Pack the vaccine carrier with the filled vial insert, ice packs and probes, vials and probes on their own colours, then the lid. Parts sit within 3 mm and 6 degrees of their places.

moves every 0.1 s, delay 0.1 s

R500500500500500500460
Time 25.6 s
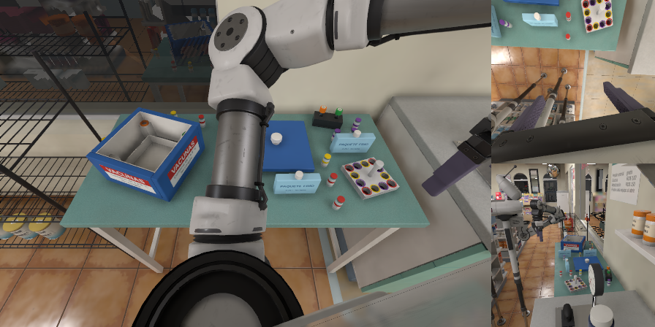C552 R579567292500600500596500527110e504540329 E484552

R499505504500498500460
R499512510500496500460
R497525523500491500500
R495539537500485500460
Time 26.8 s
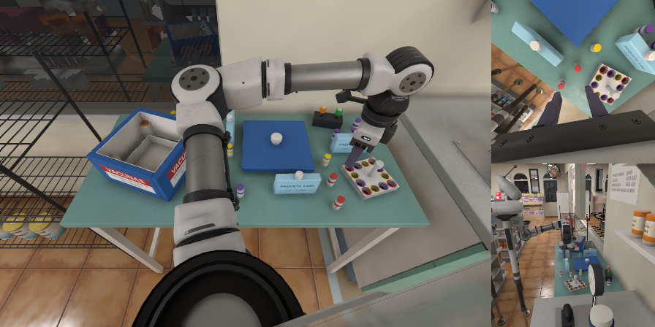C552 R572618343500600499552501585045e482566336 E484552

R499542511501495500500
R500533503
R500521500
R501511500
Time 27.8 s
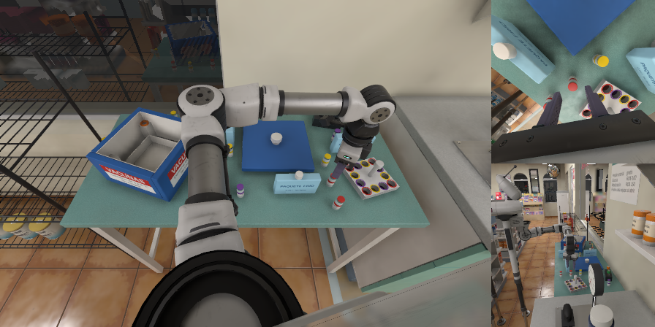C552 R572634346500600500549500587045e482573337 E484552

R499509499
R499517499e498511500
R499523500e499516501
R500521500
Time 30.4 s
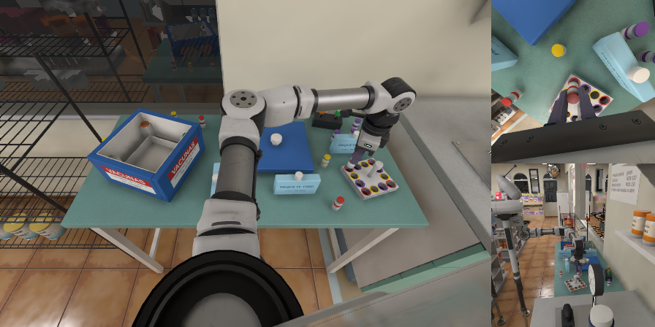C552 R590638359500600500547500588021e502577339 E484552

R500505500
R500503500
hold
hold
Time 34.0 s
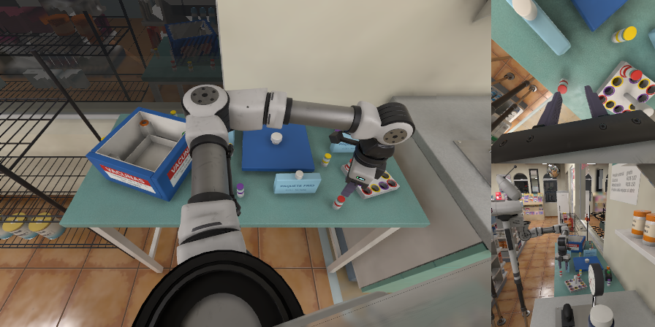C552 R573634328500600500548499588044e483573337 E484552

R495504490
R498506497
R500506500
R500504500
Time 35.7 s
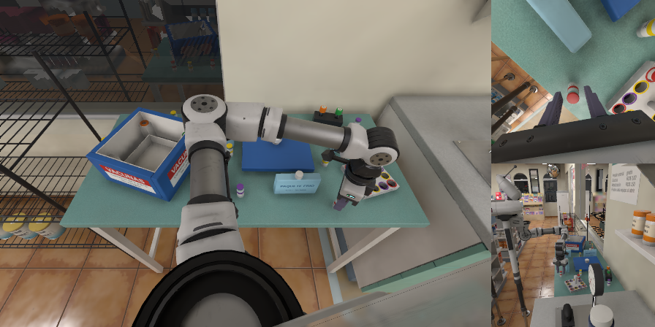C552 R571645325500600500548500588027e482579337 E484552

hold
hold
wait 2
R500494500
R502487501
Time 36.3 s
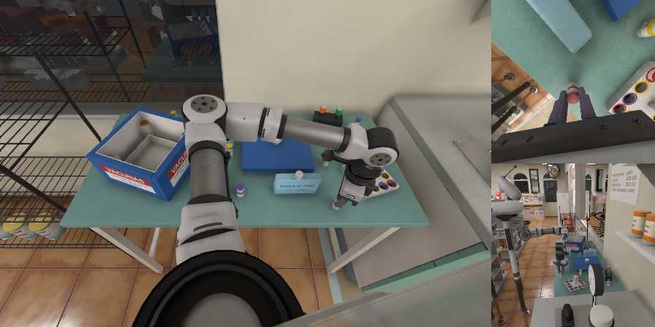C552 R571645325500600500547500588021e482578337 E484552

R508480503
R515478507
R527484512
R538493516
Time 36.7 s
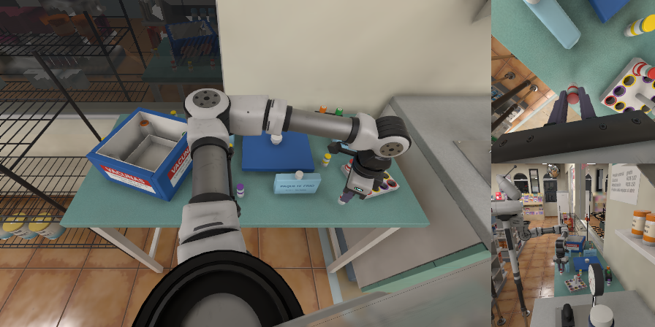C552 R576637327500600500547500588021e488574338 E484552

R542498518
R539500518
R530500514
R519501509
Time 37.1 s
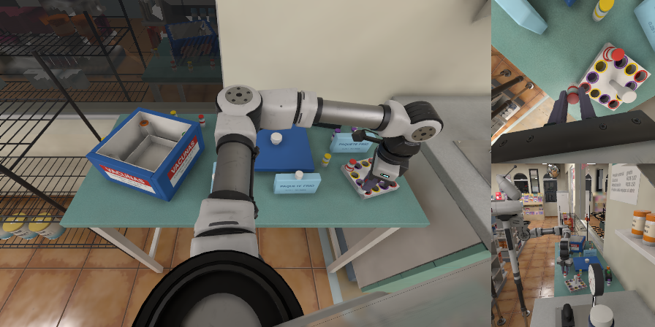C552 R593635335499600500547501588021e504574338 E484552

R509504504
R503507502
R501507501
R500505500
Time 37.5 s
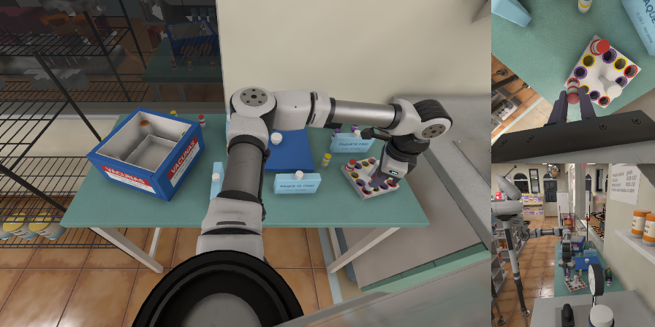C552 R597637337500600500547500588021e507575338 E484552

hold
hold
hold
R500501500
R499502500
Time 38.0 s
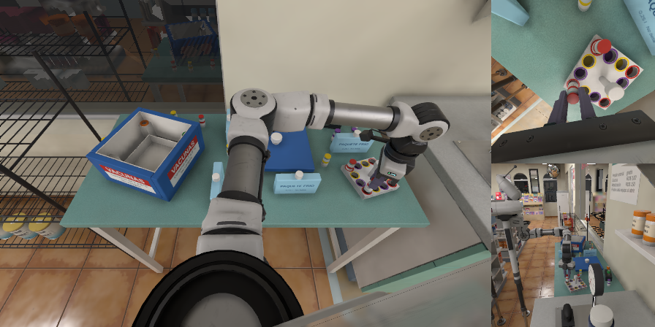C552 R597638337500600500547500588021e506576338 E484552

R499503500
R500505500
R500506500
R500506500
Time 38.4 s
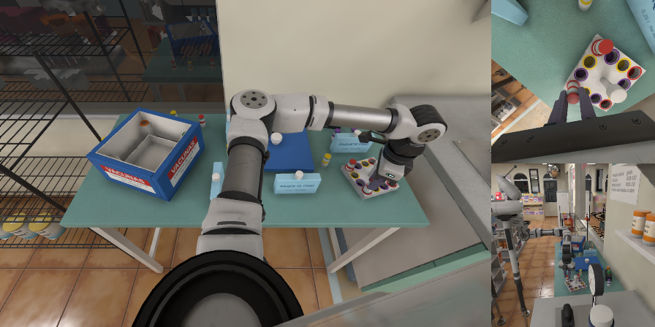C552 R597640337500600500547500588021e506577338 E484552

R500505500
R500505500
R500506500
R500506500
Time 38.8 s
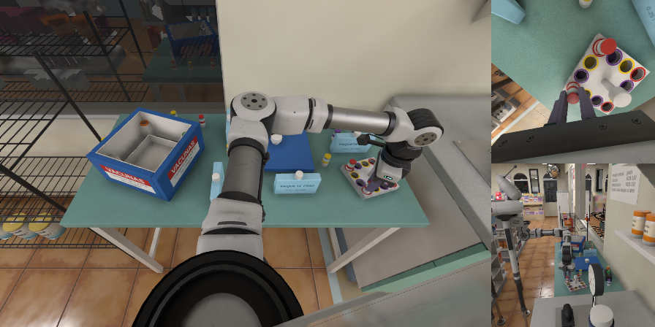C552 R597643337500600500548500588021e506578338 E484552

R500504500
R500503500
R500502500500500500510
hold
hold
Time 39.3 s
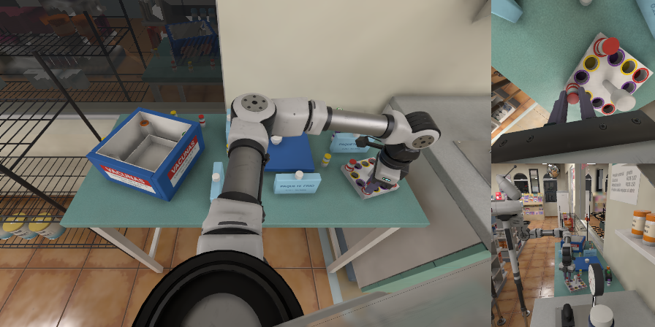C552 R597644337500600500548500588021e507578338 E484552

hold
hold
hold
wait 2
R500493500
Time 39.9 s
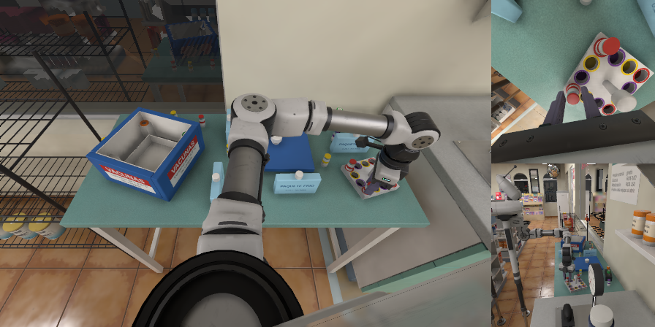C552 R597644337500600500548500588031e506579338 E484552

R498484501
R491470505e491488500
R483461510e482485501
R470464517
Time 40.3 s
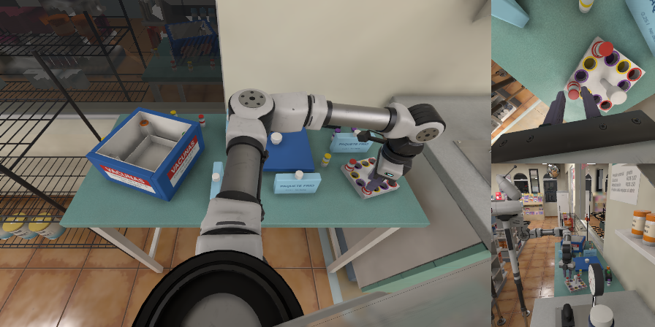C552 R594634338500600500547500588031e502573338 E484552

R458474524
R450488528
R446495531
R445500532
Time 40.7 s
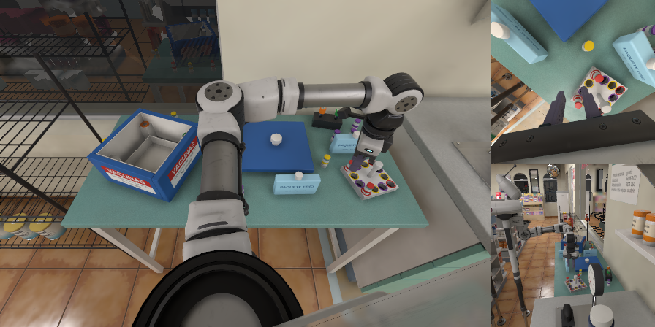C552 R575627349500600500547500588031e483571337 E484552

R445500532
R445500532
R444500531
R444500531
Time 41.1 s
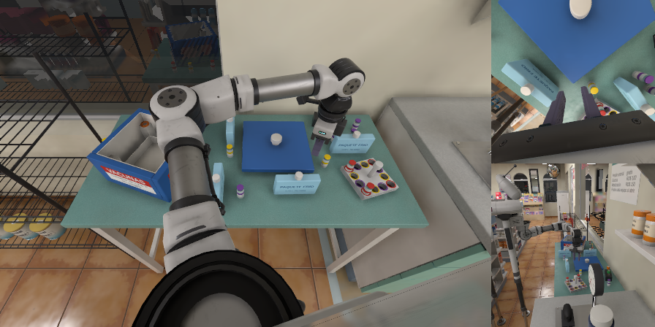C552 R551626363500600500548500588031e464572332 E484552

R445500532500500500513
R445500532
R445500532
R445500531
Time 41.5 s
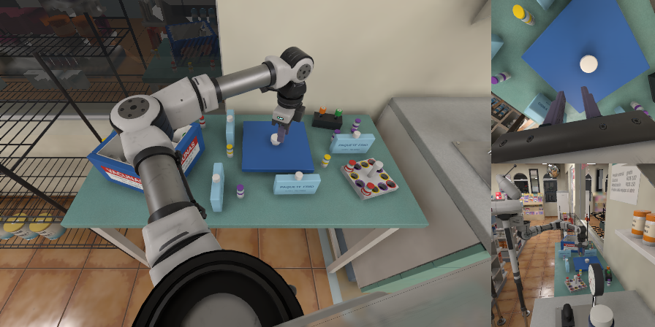C552 R527626377500600499548500588031e451572325 E484552

R445501531
R445501531e486504490
R445500531e490505493
R445500532
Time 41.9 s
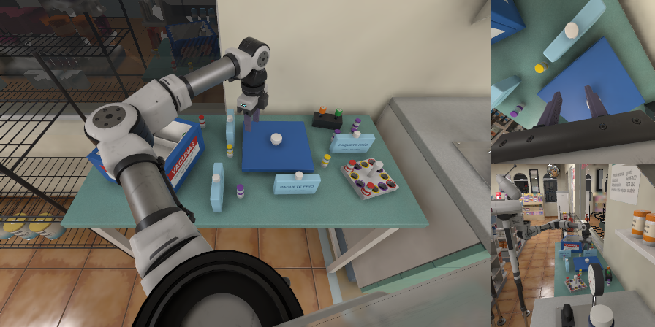C552 R502626390500600499548501588044e444573321 E484552

R446500532
R445501531
R445501531
R449500530501500500500
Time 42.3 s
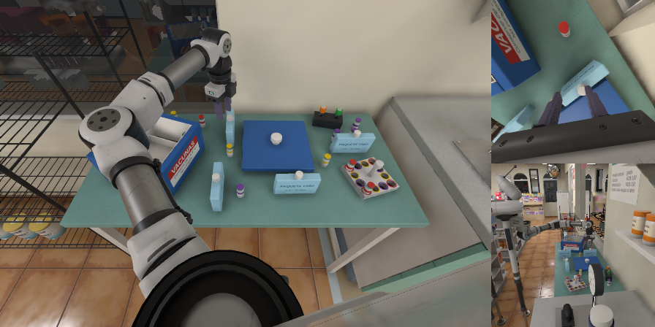C552 R478626404500600499548501588044e445573321 E484552

R456500527
R467501520
R479501513
R490503507
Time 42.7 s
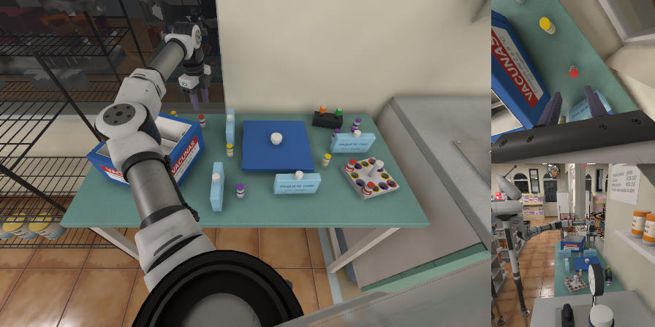C552 R460626414500600499548500588044e451573325 E484552

R497506503
R499507501
R500506501
hold
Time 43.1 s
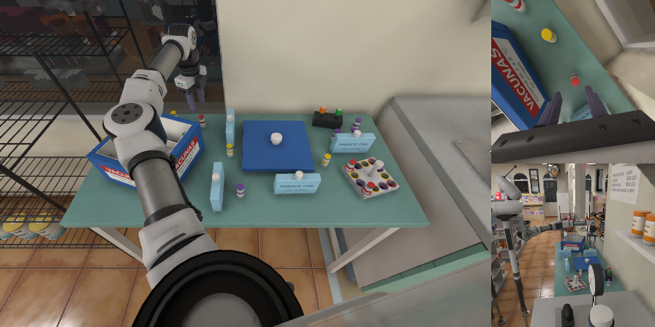C552 R459628416500600500548500588044e452575326 E484552

hold
hold
R501505502
R502512504
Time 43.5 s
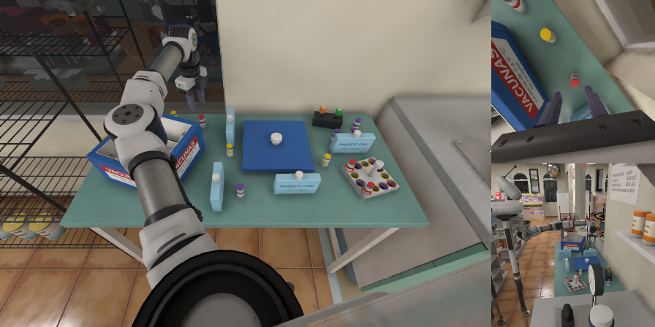C552 R459629416500600500548500588044e452575326 E484552

R502520503
R502525501
R500526500
R500524500
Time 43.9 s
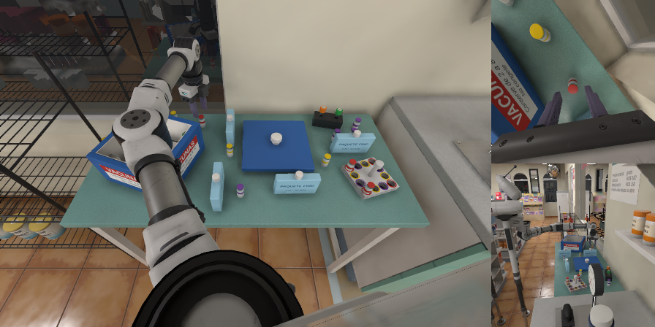C552 R459639417500600500548500588044e453580327 E484552

R500519500
R500512500500499500469
R500506500
hold
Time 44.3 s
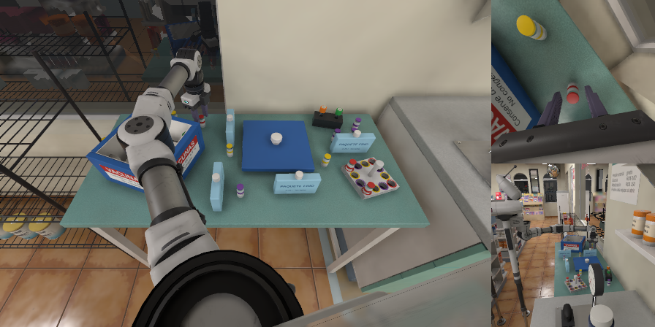C552 R460645417500600500547500588044e453583327 E484552

hold
hold
hold
R500500500
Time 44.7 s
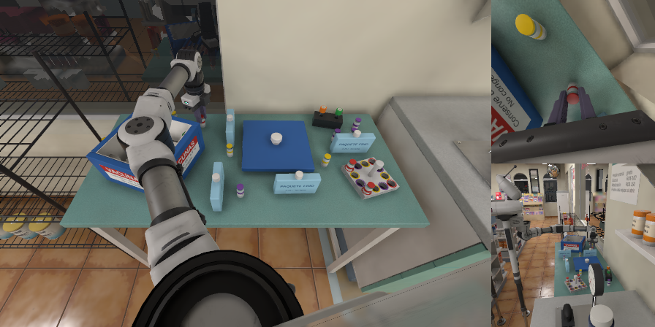C552 R460645417500600500547500588021e453583327 E484552

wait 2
R500493500
R500484500
R500470500
R500458500
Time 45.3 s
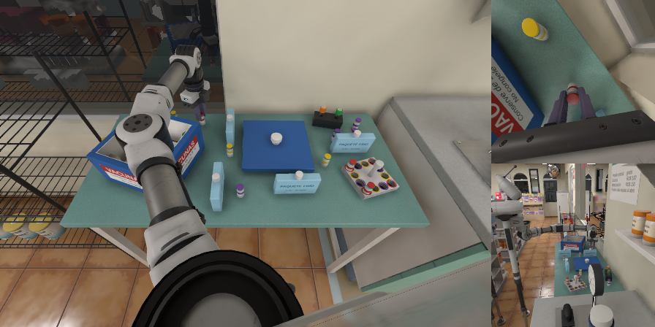C552 R459638417500600500547500588021e453579326 E484552

R501452499
R505454498
R514465496
R525478492
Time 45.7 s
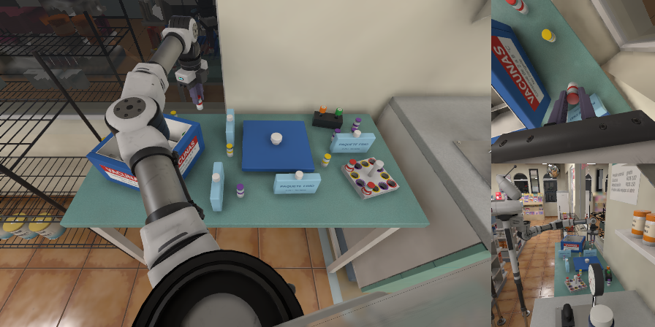C552 R462619416500600500547500588021e453570326 E484552

R538490487
R550497484
R557500482
R559500480
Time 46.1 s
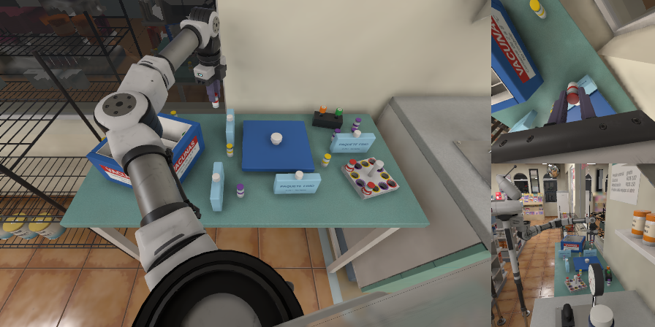C552 R483617409500600500547500588021e451568325 E484552

R560500480
R561500480
R561500480
R560500480500501500500
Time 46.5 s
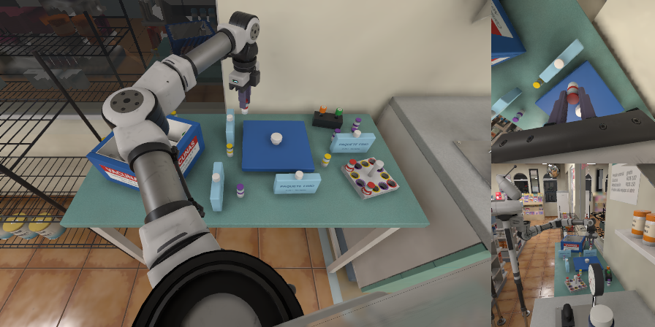C552 R509617400500600500547500588021e456568327 E484552

R560500480e523503512
R560500480
R560500480
R560500480
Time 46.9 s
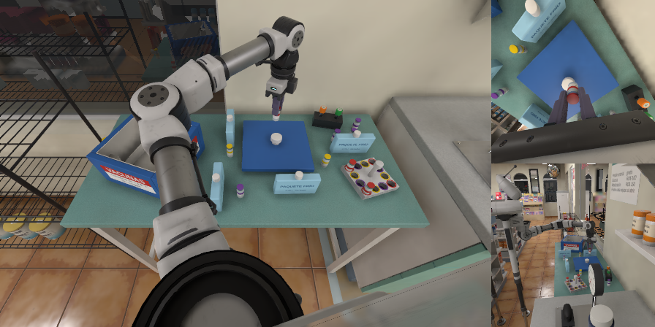C552 R535617391500600500547500588021e467568332 E484552

R560500480
R560500480
R560500480499500500500
R560500480
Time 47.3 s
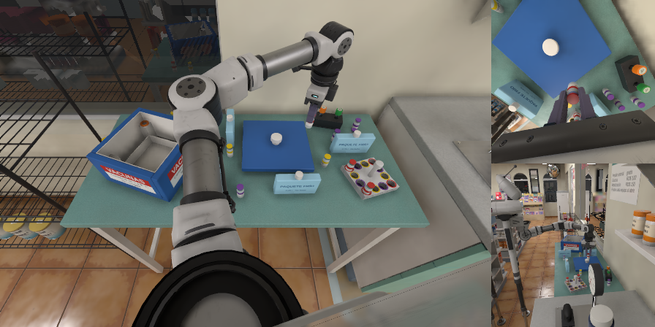C552 R562617382500600500547500588021e484567337 E484552

R560500480
R560500480
R560500480
R559502481
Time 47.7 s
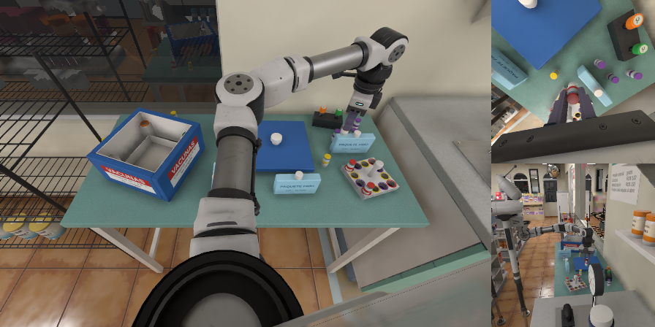C552 R588617374500600499547501588021e506567337 E484552

R555511482
R550521483
R537532488
R524539492
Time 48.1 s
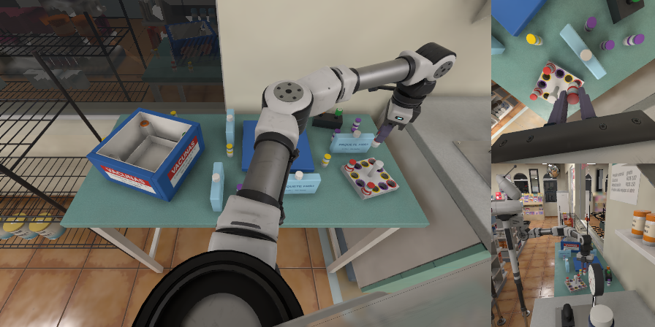C552 R609626367499600500547501588021e525571334 E484552

R512536497
R504527499
R500516500
R500508500
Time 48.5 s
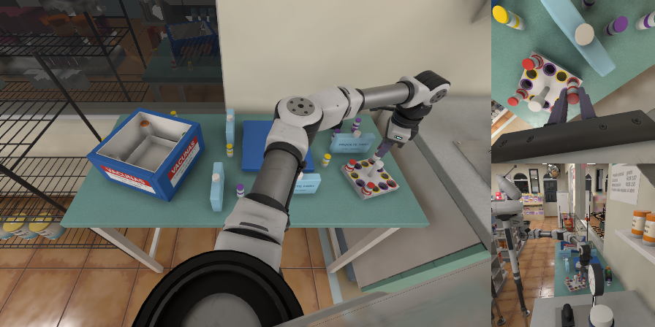C552 R613638366500600500548500588021e528577334 E484552

R500503500
hold
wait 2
R500501500
R499503501
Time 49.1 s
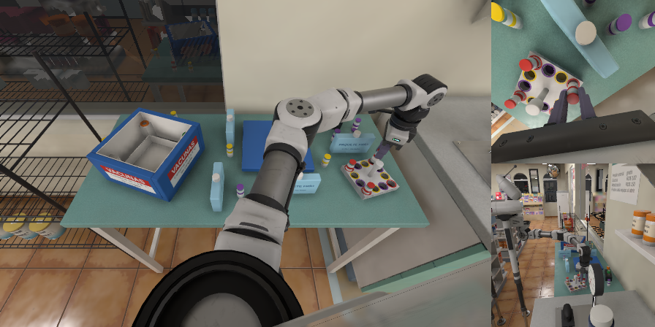C552 R613639366500600500548500588021e528578334 E484552

R499505501
R500505500
R500505500
R500505500
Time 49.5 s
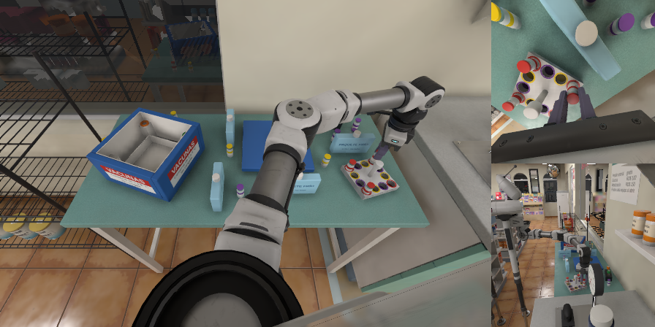C552 R613641366500600500548500588021e528579334 E484552

R500506500
R500506500
R500505500
R500505500
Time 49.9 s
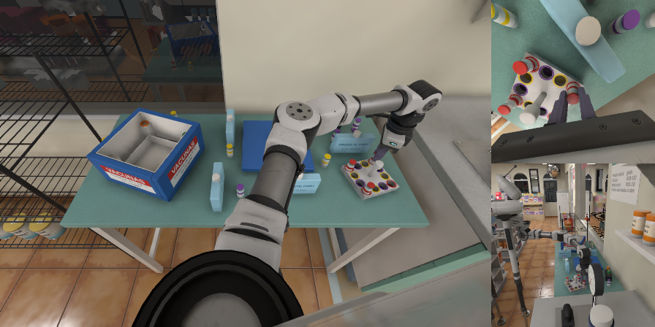C552 R612643366500600500548500588021e528580334 E484552

R500504500
R500503500500500500510
hold
hold
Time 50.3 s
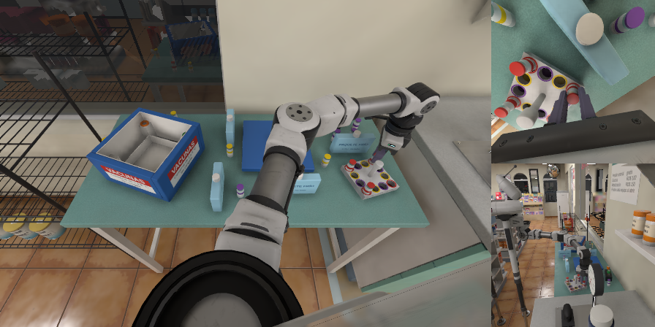C552 R613645366500600500548500588021e528581334 E484552

hold
hold
hold
R500493500
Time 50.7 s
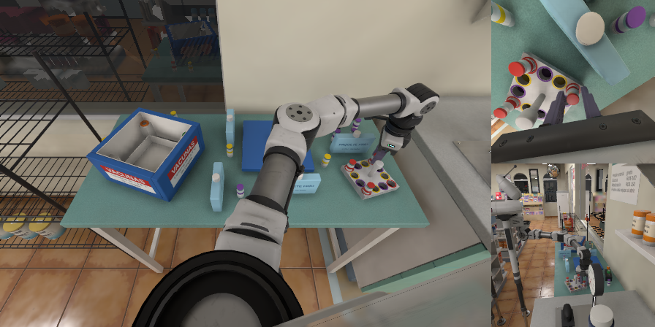C552 R612645366500600500548500588031e528581334 E484552

R499485500
R495477500500501500500
R488474500500503500500
R474481500500507500500
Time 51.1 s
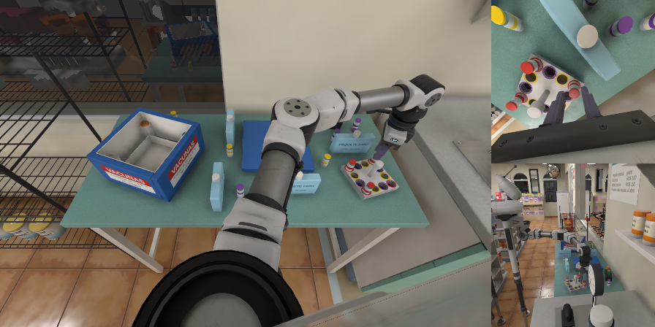C552 R610636366500600500549500587031e525576335 E484552

R461491499500511500513
R450497500500514500500
R443499500500516500500e442502507
R444500499500515500500
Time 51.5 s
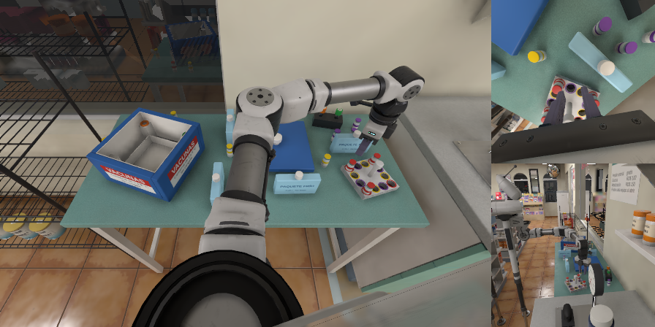C552 R589634366500600501566499575037e503575338 E484552

R450500499499514500500
R463500499499511501500
R476501500500507501500
R488503500
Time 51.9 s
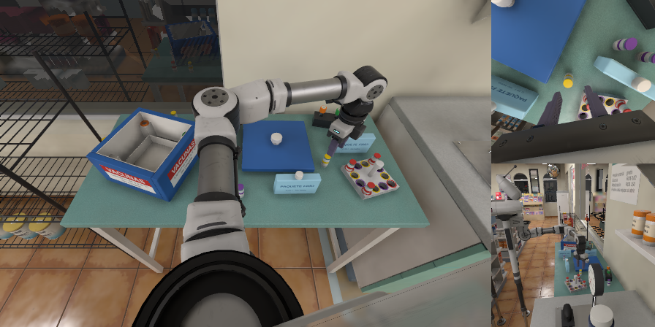C552 R573634365500600500577500564044e486575338 E484552

R496506500
R499506500499500500500
R500505500
hold
